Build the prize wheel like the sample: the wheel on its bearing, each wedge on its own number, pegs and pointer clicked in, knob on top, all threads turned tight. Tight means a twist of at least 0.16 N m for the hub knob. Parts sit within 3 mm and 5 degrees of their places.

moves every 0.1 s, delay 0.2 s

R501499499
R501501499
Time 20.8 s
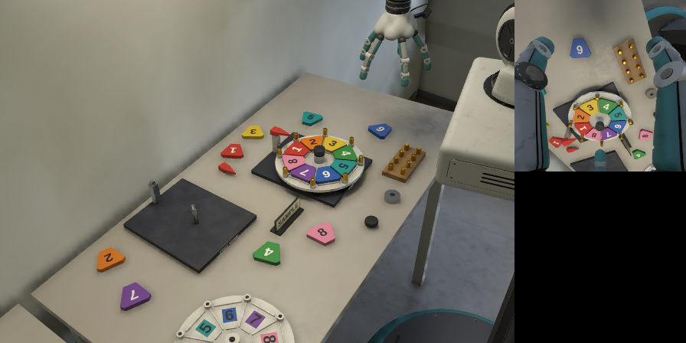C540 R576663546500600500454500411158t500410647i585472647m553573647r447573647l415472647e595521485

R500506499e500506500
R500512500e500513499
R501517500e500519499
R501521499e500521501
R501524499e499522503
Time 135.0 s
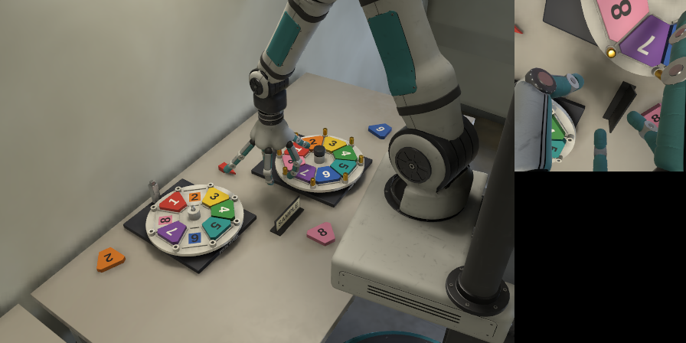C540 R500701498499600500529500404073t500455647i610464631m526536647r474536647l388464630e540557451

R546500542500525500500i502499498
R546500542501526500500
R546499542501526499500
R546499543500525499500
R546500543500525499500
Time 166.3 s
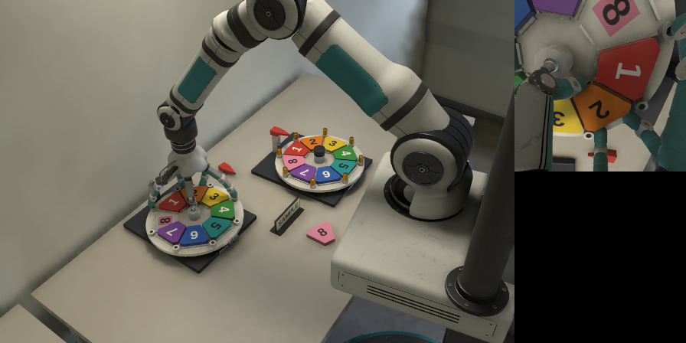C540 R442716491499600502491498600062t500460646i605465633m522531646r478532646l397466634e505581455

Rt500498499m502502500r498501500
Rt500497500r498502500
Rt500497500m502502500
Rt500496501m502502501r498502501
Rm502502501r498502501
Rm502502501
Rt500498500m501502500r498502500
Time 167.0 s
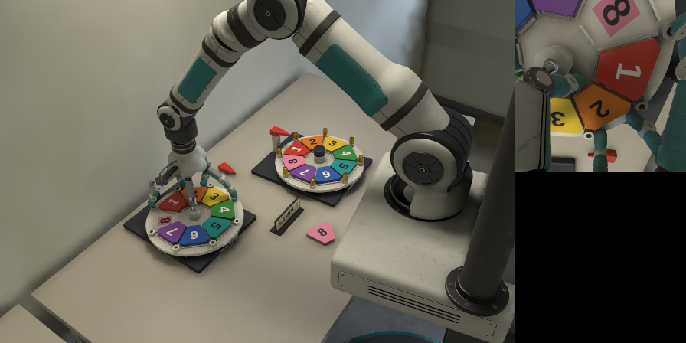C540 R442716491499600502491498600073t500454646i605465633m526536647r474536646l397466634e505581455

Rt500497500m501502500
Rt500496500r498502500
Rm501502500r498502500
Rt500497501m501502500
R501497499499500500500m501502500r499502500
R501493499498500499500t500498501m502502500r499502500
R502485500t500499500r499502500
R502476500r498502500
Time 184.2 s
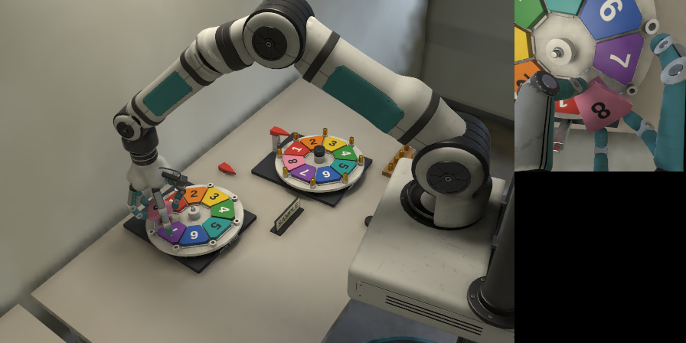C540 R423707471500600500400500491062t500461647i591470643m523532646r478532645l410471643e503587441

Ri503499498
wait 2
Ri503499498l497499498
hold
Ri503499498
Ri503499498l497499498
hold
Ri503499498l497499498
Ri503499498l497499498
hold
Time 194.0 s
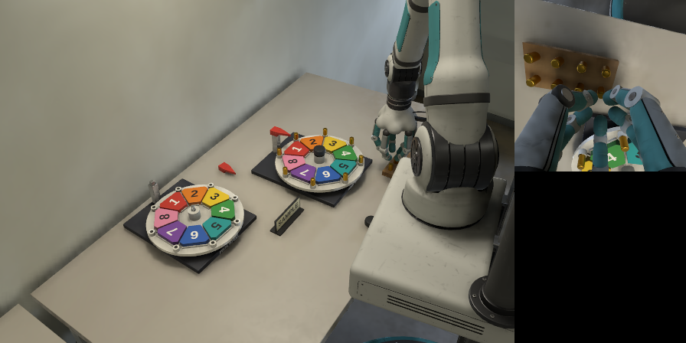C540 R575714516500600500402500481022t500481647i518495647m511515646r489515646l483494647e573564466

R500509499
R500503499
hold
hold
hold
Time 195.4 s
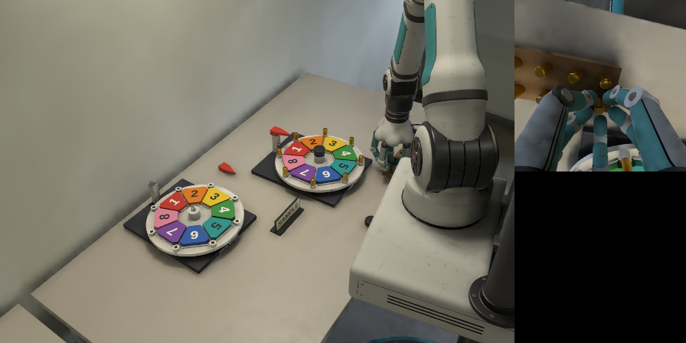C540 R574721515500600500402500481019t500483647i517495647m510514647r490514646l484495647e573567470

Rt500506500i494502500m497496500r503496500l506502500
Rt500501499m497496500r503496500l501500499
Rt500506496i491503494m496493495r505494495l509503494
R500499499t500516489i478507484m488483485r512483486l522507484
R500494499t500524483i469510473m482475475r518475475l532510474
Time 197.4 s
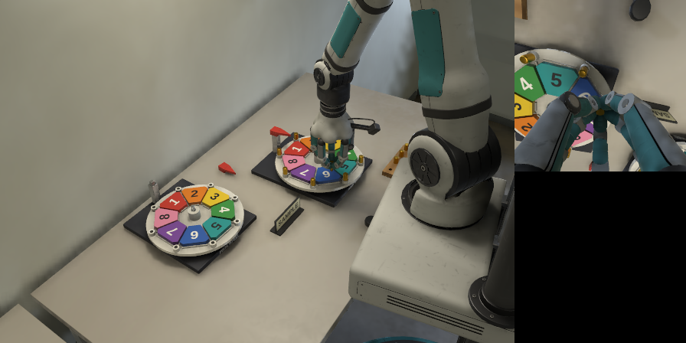C540 R525699491501600501403501475006t500490646i510497647m506509646r493509646l489497646e555553440

R445498472499497501500
R445499472
R446501471499498501500
R447502471499497501500i468509472l532512472
R449506473
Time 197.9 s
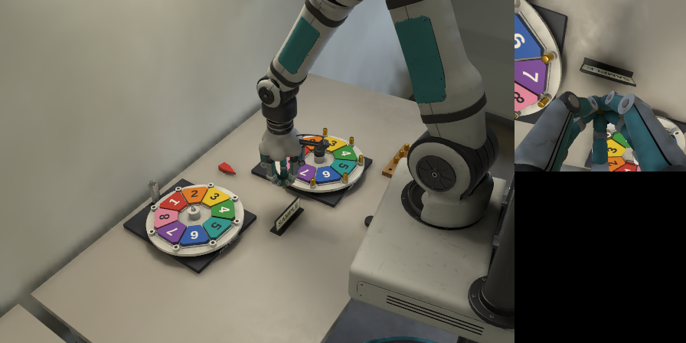C540 R494698476501600501404501471006t500490646i510497646m506509646r493509646l490496646e542556437

R454511476500499501500
R469514484
R485513493
R496508498
hold
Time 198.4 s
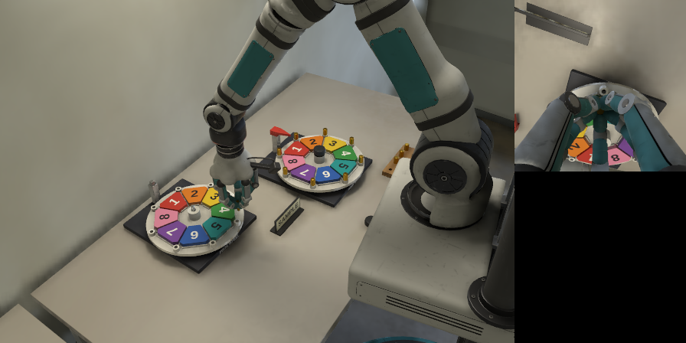C540 R471703465501600501405501469006t500490646i510497646m506509646r493509646l490496646e528562436

hold
Rl532513472
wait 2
R501499501
R501499502
hold
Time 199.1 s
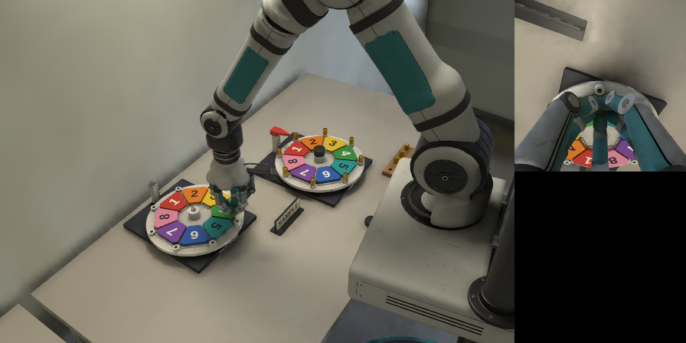C540 R470705465500600500405500469006t500490646i510497646m506509646r493509646l490496646e528562436

hold
hold
R502504500
R503509499t500523484m482473474r519473473
R503510499
R502509500
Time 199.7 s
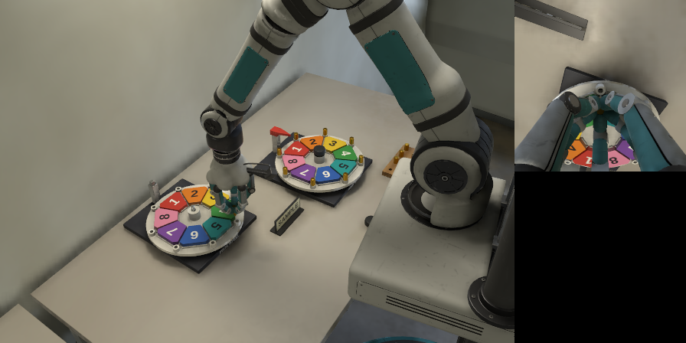C540 R471706465500600500405500469006t500490646i510497646m506509646r493509646l490496646e527563437

R501506500
R501504500
R502503500
R502503501
R501502501i467508472l532514472
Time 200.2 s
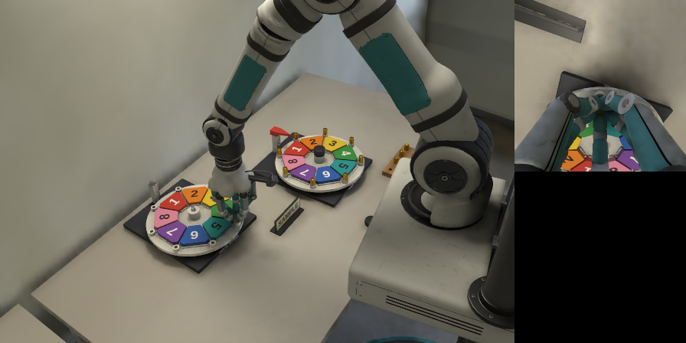C540 R471710464500600500405500469006t500490646i510497646m506509646r493509646l490496646e525565438

hold
hold
R502504500
R502508500
R502511500
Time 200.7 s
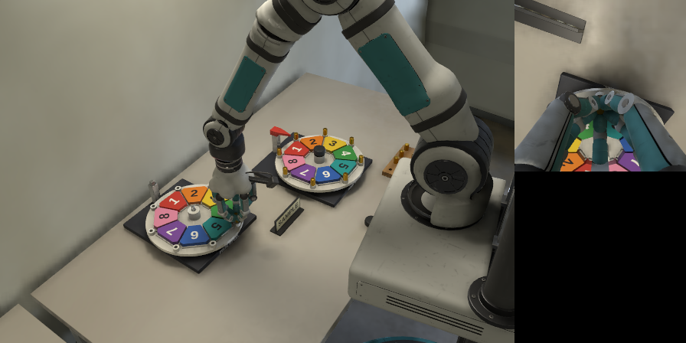C540 R471711465500600500405500469006t500490646i510497646m506509646r493509646l489496646e524565439

R502512500
R502511500t500524483i468511472m481474474r519474474l533511472
R502512500
R502513500
R502512500
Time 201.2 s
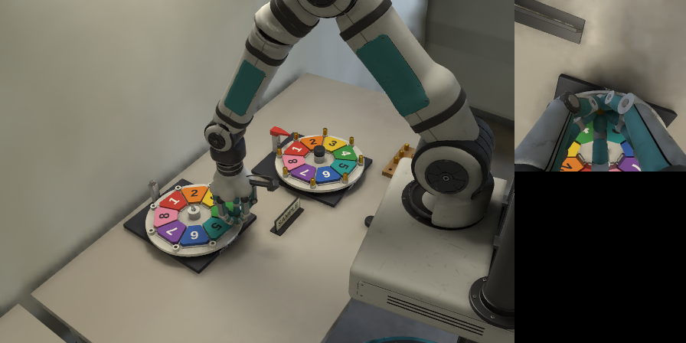C540 R471713465499600501405499469006t500490646i510497646m506509645r493509645l490496646e523566439

R502508500
R502504500
R502501502499498499500
R502498503499497499500
R502498503500498500500
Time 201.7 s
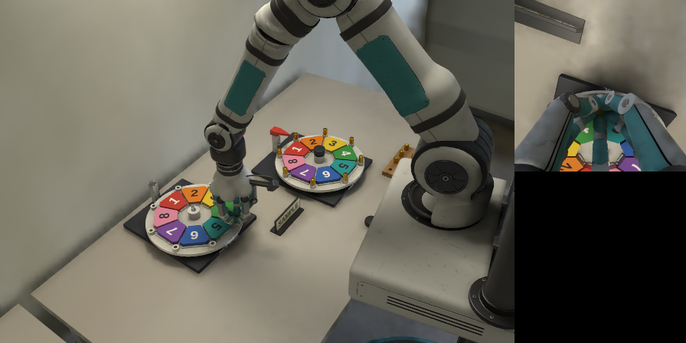C540 R471713465500600500405500467006t500490646i510497646m506509645r493509645l490496646e523566439

R502498501
hold
hold
hold
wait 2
R502500500
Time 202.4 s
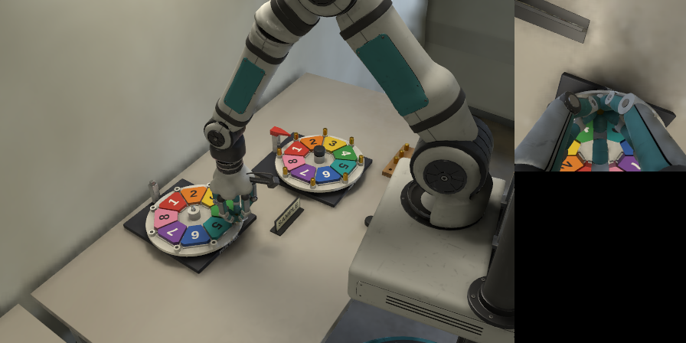C540 R471712465500600500406500466006t500490646i510497646m506509645r493509645l490496646e523566439

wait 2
Rt500518488i474508481m485479482r515479482l526509481
R502500500500501500500t500506497i491503495m495492495r506492495l510503495
Rt500499500i501500500m501500500r501500500l500500499
Rr500500499l500500499
Rt500499499i500500499m500500499r500500499l500500499
Ri500500499m500500499r500500499l500500499
Rt500497499i502499499m501502499r499501499l498499499
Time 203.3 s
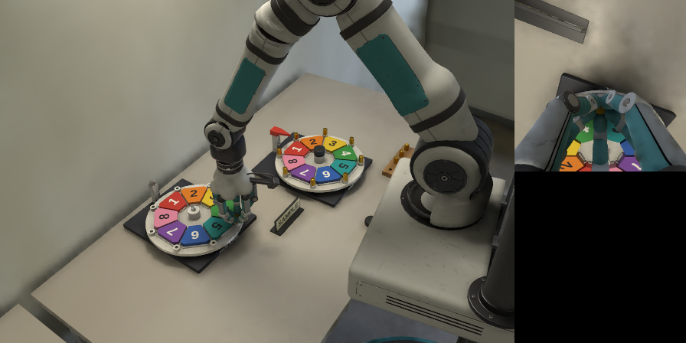C540 R471713465500600500406500467011t500487646i512497647m508511646r492512646l487495647e523566439

R502498501t500494500i506498500m503504500r497504500l495498500
R501492501m504505500r496505500l494498500
R501486501500499500500t500497501m503503501r497505501l496499501
R502484501m501500501r499502501
R507486503r501499501l500501500
R522486510
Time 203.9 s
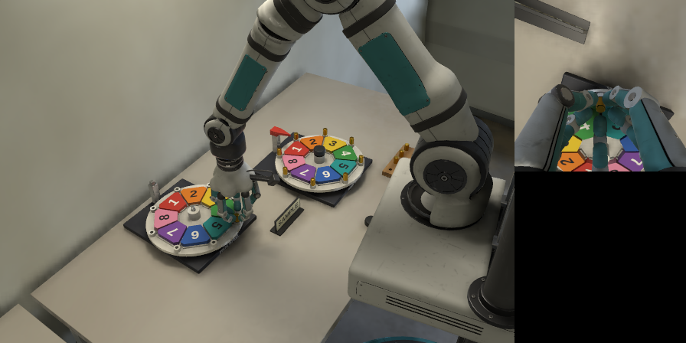C540 R472709465500600500406500466023t500482646i518495647m511516646r488517646l482494647e526564438

R539487517
R551490523
R557494525500501500500
R559497526
R559499526
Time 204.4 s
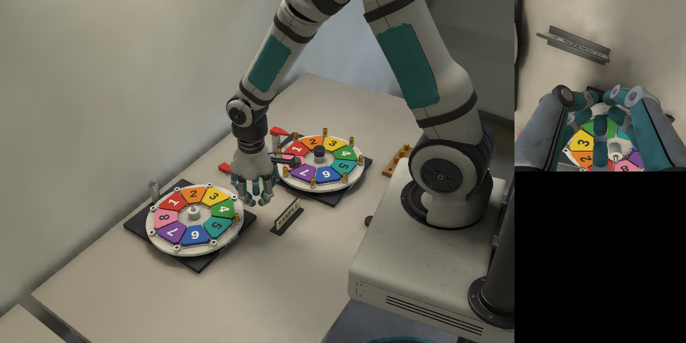C540 R490703473500600500406500466021t500482647i518495647m511515647r489515647l482494646e541557439

R560500526
R560500527
R559500527500501499500
R560501526
R560501526
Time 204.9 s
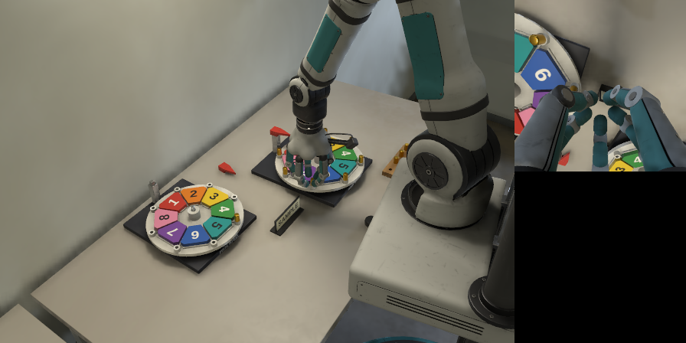C540 R523702486499600500406499467021t500482647i518495647m511515647r489515647l482494646e555553442

R559500527
R559501527501501499500
R559502527
R559505527
R557510526
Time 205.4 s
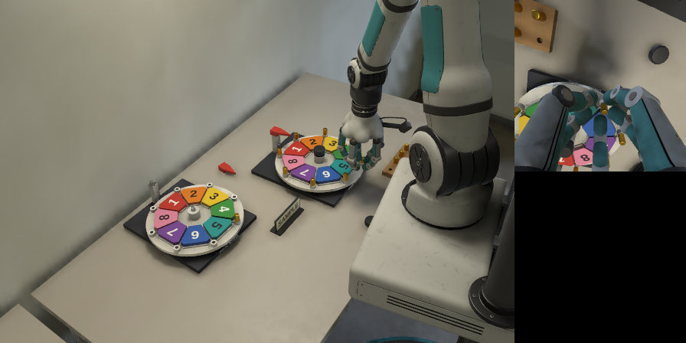C540 R556703500499600500405499468021t500482647i518495647m511515647r489515647l482495646e567554448

R548518521
R535524516
R519526509
R506525503
R500521500
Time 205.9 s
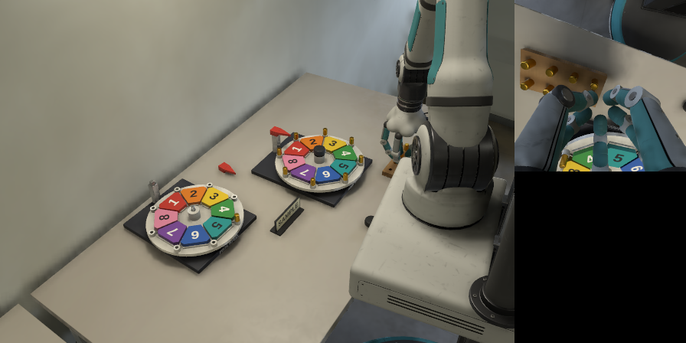C540 R582712510499600500405499468021t500482647i518495647m511515647r489515647l482494646e577561462

R499517500
R499509500
hold
hold
hold
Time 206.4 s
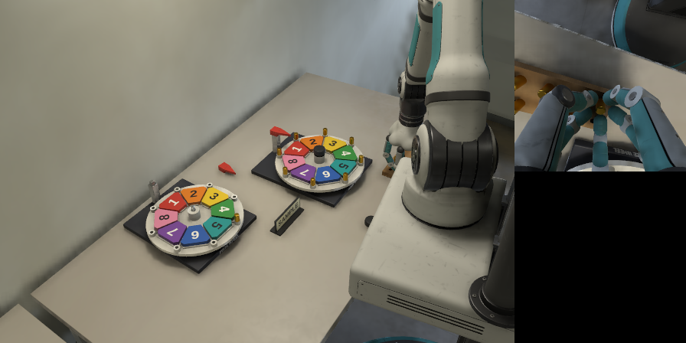C540 R582721510500600500405500468021t500482647i518495647m511515647r489515647l482495646e577566468

hold
hold
R499500499
hold
R499499499
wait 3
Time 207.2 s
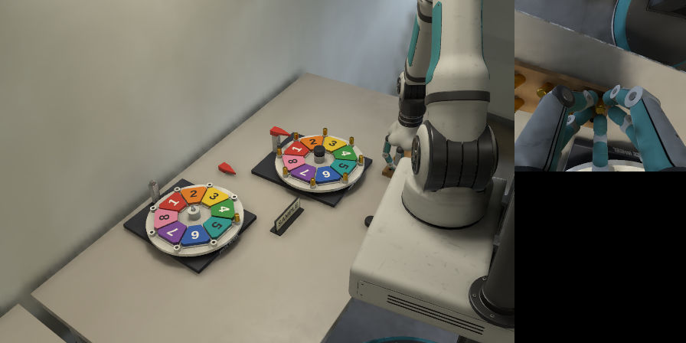C540 R582721510500600500405500468021t500482647i518495647m511515647r489515647l482495646e577565468

R500500499500501500500t500503500i496501500m498497500r502496500l503501500
R501500499t500505500i495501500m497496500r503495500l505501500
Rt500505500i495501500m497496500r503495500
Rt500505500i494502500m497496500r504495500l505501500
Rt500505500i495502500m497496500r504495499l505502500
Rt500500499i494502500r501499499l505502500
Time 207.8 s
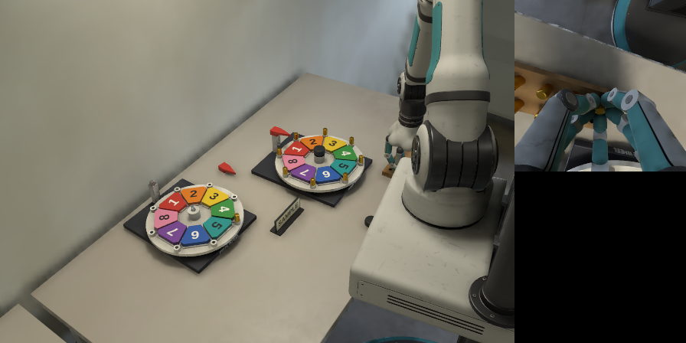C540 R582721510500600500405500469011t500487647i513496647m508511647r492511648l486495647e577566468

Rt500506496i492503495m495493495r506492494l507502495
R500499499t500515490i479507485m487482485r514481484l520506486
R500494499t500523484i469510473m481474474r520472474l530510474
R500487500t500524483i468510471m480473472r521471471l532511472
R499483499l531511473
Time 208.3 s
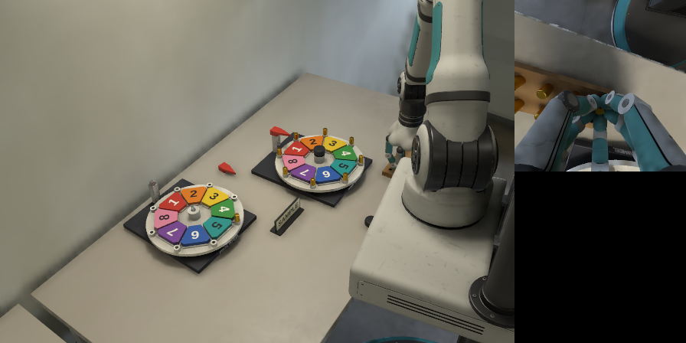C540 R582720510500600500405500469007t500489646i510497647m506509646r493509647l489496646e577565467

R495480498t500523484i469510473m481473473
R483472494500499500500
R468466489
R454471483
R444481479
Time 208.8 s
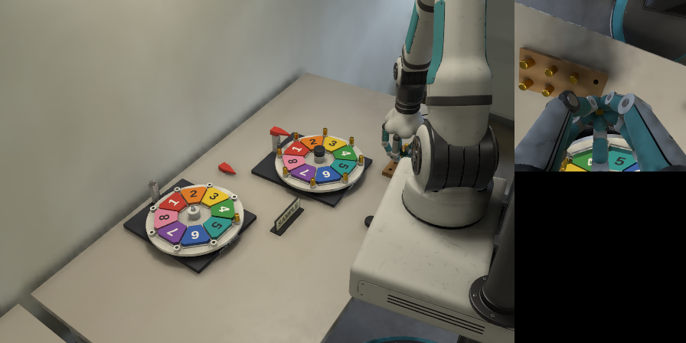C540 R574706508500600500405500468006t500489646i510497646m506509646r493509647l489496646e573557454

R440490478500499501500
R439495479500498501500
R439499478499498501500
R438500478499498501500
R438500479500498501500
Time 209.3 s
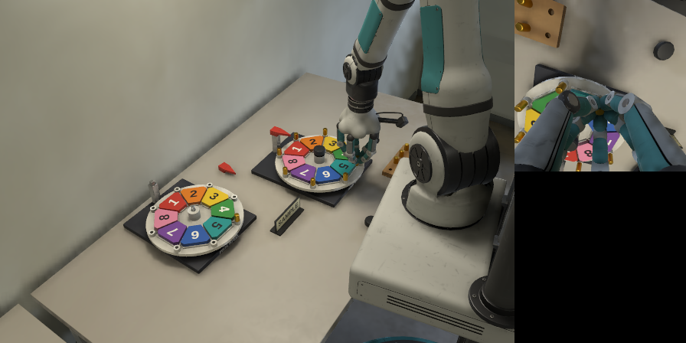C540 R541701497501600501406501466006t500489646i510497646m506509646r493509647l489496646e561553444

R439500479500498501500
R439500478499498501500
R438500478
R438500479499499501500
R439501478500498501500
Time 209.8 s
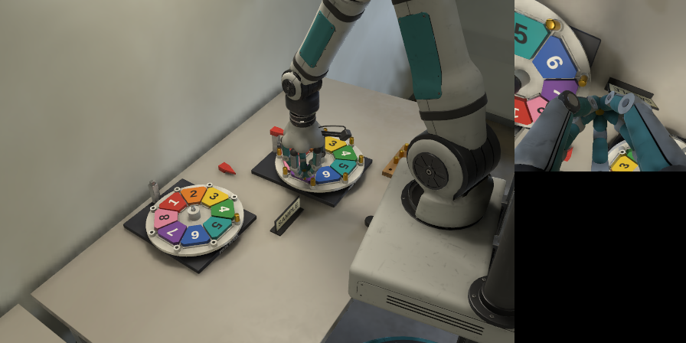C540 R507701486501600500407501463006t500489646i510497646m506509646r493509647l489496646e547556442

R439501478500498501500
R439500479499498501500
R438500479499498501500
R438500479500498501500
R439500479500498501500
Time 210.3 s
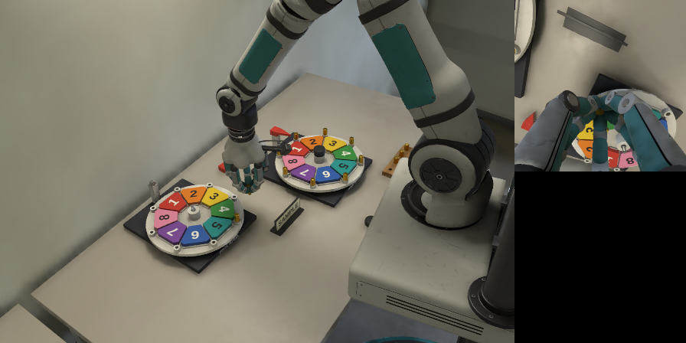C540 R472701476501600500408501460006t500489646i510497646m506509646r493509647l489496646e530562440

R440500479
R440500479499499501500
R440501479499498501500r520471472l531512473
R442502480
R448504482
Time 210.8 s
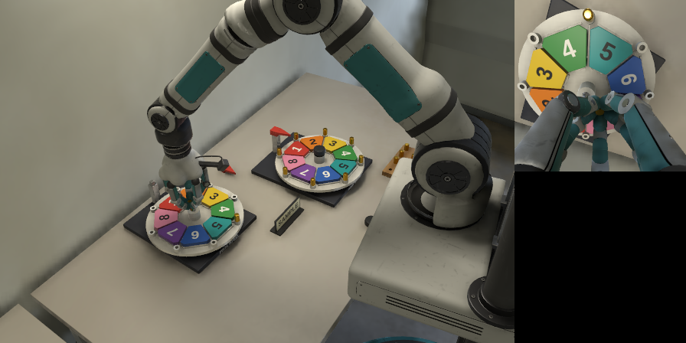C540 R437701465501600500410501457006t500489646i510497646m506509646r493509647l489496646e512575437

R463506487
R479507492
R491504497
hold
R502499501500500501500t499522485
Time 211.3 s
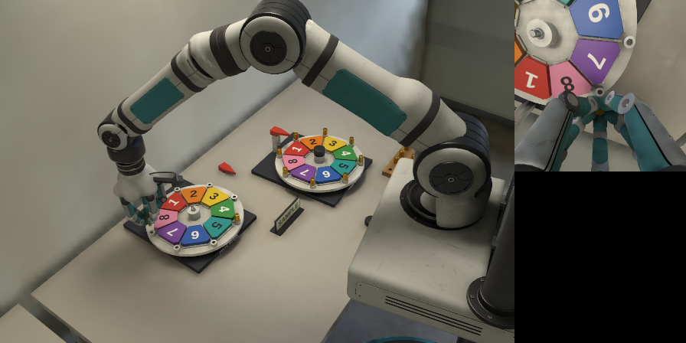C540 R419705459501600500410501457006t500489646i510497646m506509646r493509647l489496646e501587435

hold
R502500501
R502504501
R502508501
R502509501
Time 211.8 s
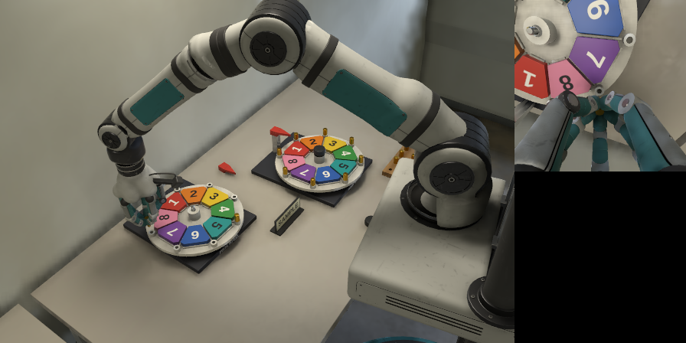C540 R419705459500600500410500457006t500489646i510497646m506509646r493509647l489496646e501587435

R502508501
R502506501
R502504501t499522485l532511472
R502503500
R501502500
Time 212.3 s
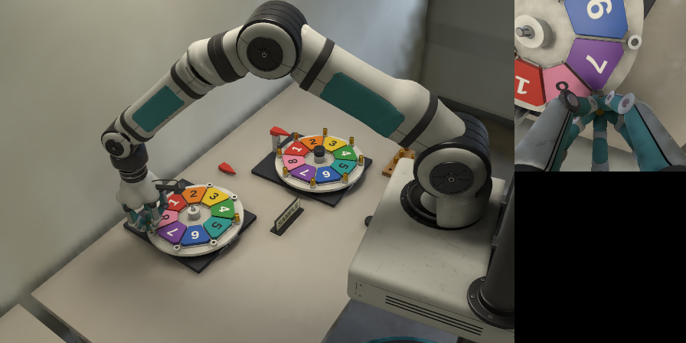C540 R419710459500600500410500457006t500489646i510497646m506509646r493509647l489496646e500589436

R501501500
hold
hold
R501504500
R501508500
R501510500
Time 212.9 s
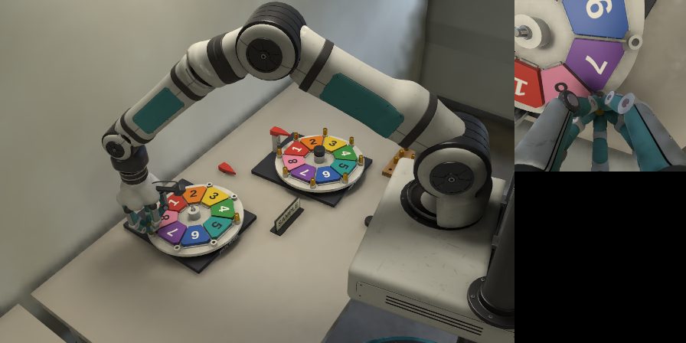C540 R419711459500600500410500457006t500489646i510497646m506509646r493509647l489496646e499590436

R501511500
R501511500
R501510500t500523484r521472472l531510474
R501511500
R502510500
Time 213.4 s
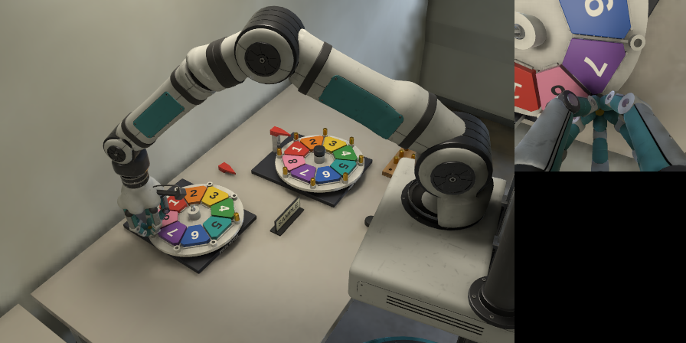C540 R419713459500600500410500457006t500489646i510497646m506508646r493509647l489496646e498591436

R502506500
R502502500
R502499500
R502496500
R502495500
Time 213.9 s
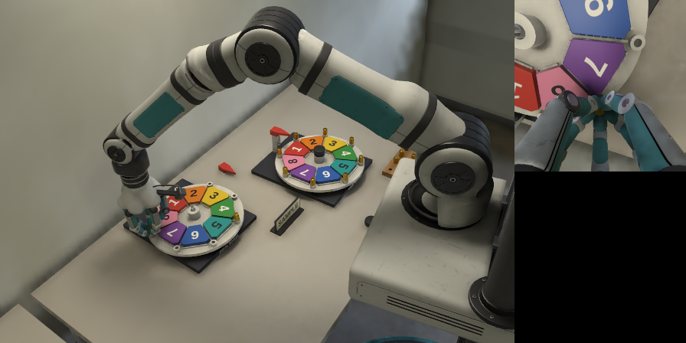C540 R419713459500600500410500457006t500489646i510497646m506509646r493509647l489496646e499591436

hold
R501498501
hold
hold
hold
R502498501
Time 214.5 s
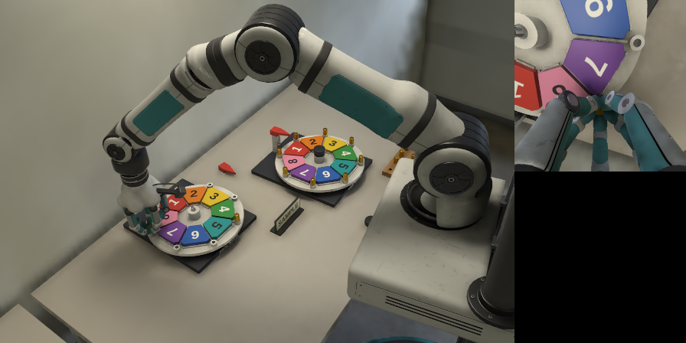C540 R419712459500600500410500457006t500489646i510497646m506509646r493509647l489496646e499590436

R503498501
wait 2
Rt500518488i475508481m485479481r516477480l525508481
Rt500506497i491503495m494492495r506492495l509503495
Rt500499500i501500500m500501500r500501500l499500500
R502499501500501500500
R502499501t500499499i500500499m500500499r500500499
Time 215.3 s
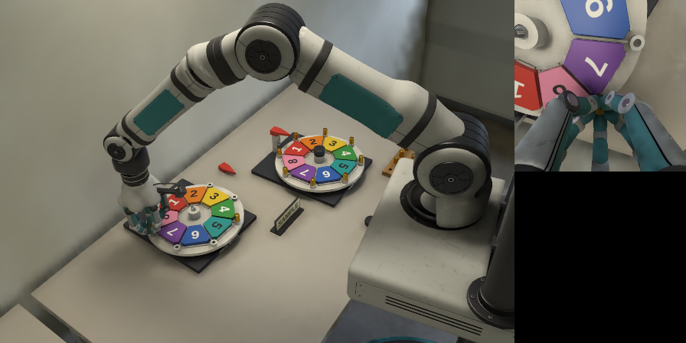C540 R419712459500600500410500457009t500488646i511497647m507510647r492510647l488496647e499590436

Ri500500499m500500499r500500499l500500499
Rt500497499i502499499m501501499r499501499l498499499
R502498500t500495500i505498499m503504499r497504499l496498499
R501492500500499500500t500496501i506498500m504504499r496504499l496498500
R501486500i504498501m503503500r497503500l497499501
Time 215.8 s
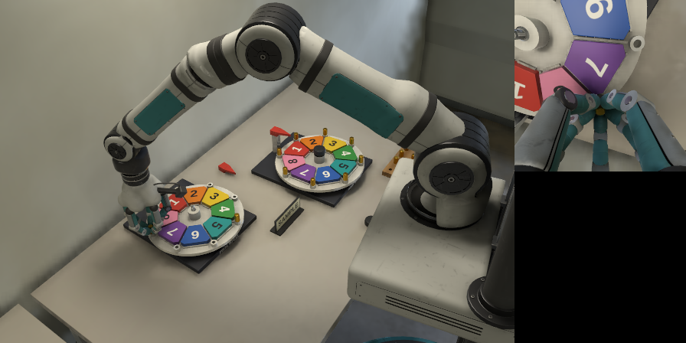C540 R420712459500600500409500458015t500484645i514496646m509512646r491513647l485495646e500589436

R503484501t500499501i502499501m501501501r499501500
R507486503
R521486509
R537486516
R549488522500501500500
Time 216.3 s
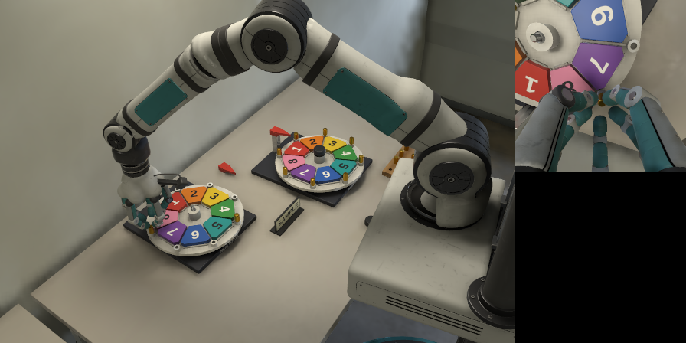C540 R424705461500600500410500457021t500482646i518494647m511515647r488516646l482494646e504583436

R557493525500502500500
R559497525500502500500
R559498525500503499500
R559499525500503499500
R559500526500503499500
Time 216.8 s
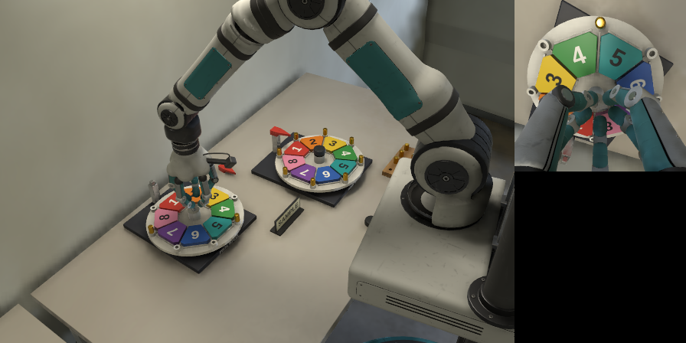C540 R454702473499600500408499460021t500482646i518494647m511515647r489516646l482494646e521568440

R559500526501503499500
R559500525501503500500
R559499525500504500500
R558499525500504499500
R558500525500503499500
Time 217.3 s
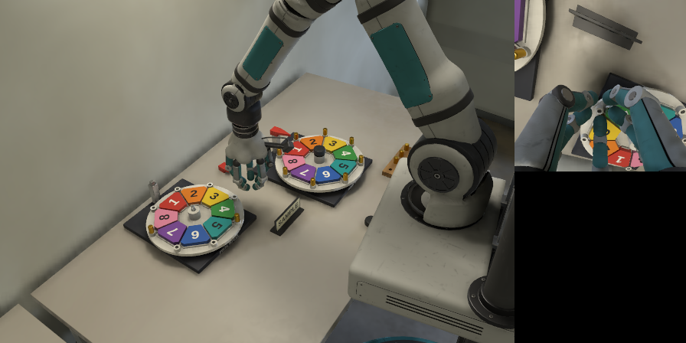C540 R487702486499600500406499466021t500482646i518494647m511515647r489516646l482494646e537560444

R559500525500503499500
R559500525501503499500
R558500526501503500500
R558500526500503499500
R559500526500504499500
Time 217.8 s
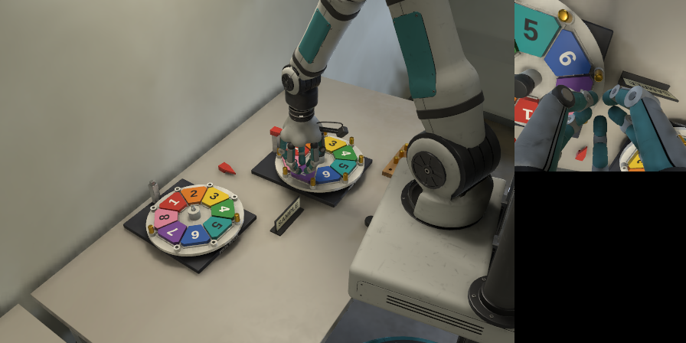C540 R519702499499600500404499472021t500482646i518494647m511515647r489516646l482494646e551557448

R559500525501504499500
R558500525501503499500
R558500526500503499500
R558502526500503499500
R558505526501503499500
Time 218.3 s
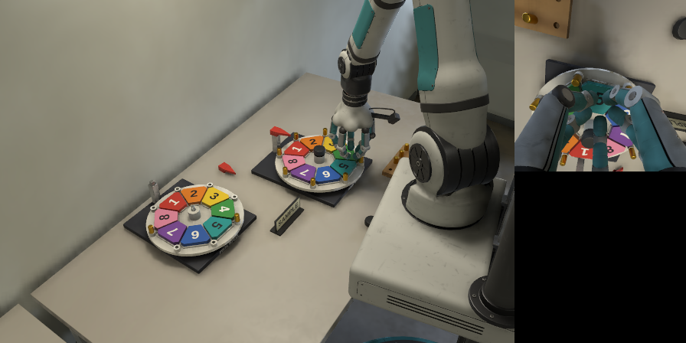C540 R552703511499600500402499478021t500482646i518494647m511515647r489516646l482494646e564557454

R556510525
R546517520
R533524515
R516526509
R504524503
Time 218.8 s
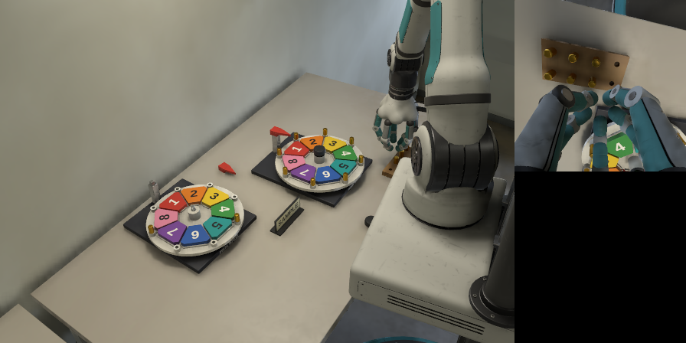C540 R579710522499600500402499481021t500482646i518494647m511515647r489516646l482494646e576563465

R500520500
R500516499
R500509500500501500500
hold
hold
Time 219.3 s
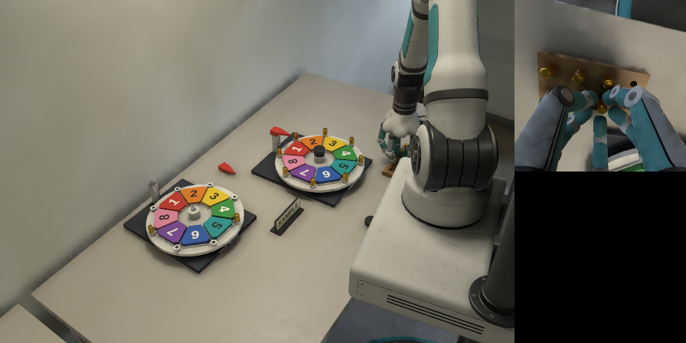C540 R581721523500600500402500481021t500482646i518494647m511515647r489516646l482494646e577569473

hold
hold
R499499499
R498500498
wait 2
R500499499
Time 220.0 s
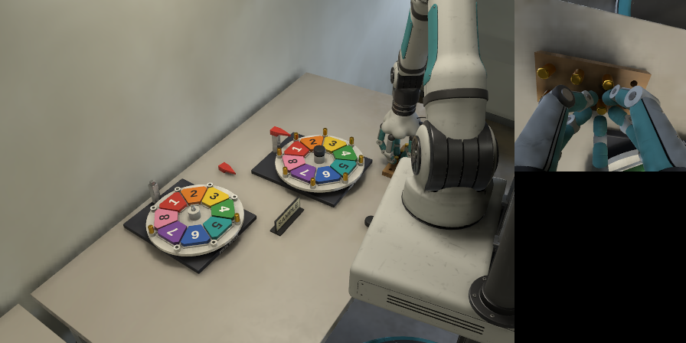C540 R580721523500600500402500482021t500482646i518494647m511515647r489516646l482494646e576569473

hold
Rt500502500i499501500m499499500l501501500
R499499499t500505500i495502500m497496500r503497500l504502500
hold
Rt500505500i495501500m497496500r503497500l505502500
R500500499500501500500t500505500i495502500m497496500r502496500l505502500
Rt500505500i495502500m497496500r502496500l505501500
Rt500500499i494502499m500500499r502496500l501500499
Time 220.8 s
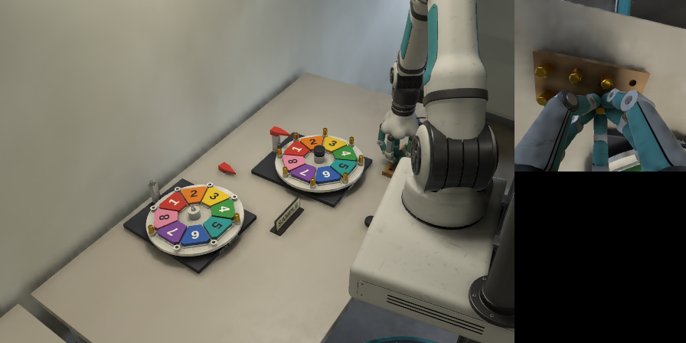C540 R580721522500600500402500482011t500488647i513496647m508511647r491512646l487496647e576569473

Rt500506496i492502495m495492494r504494496l508502495
R499499499t500515490i480506485m487481485r512484486l521506485
R500493499t500524484i470510474m481473475r518475476l531510475
R500487499500499500500t500525483i468511472m480472473r519474474l533511473
R499483499t500524483i469510473
R497479498l532510474
